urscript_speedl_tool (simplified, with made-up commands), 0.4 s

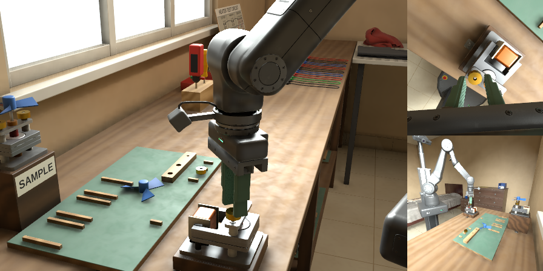R 48 337 608, 0 100 0, -36 0 93, 31. Base. Camera 466, 0 35 94, 100 0 0

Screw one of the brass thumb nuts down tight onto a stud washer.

speedl(in_tool([0.002, 0.003, -0.001, 0.01, 0.00, -2.06]), a=5)
rq_move(184)
set_base([0.000, 0.000, 0.000])
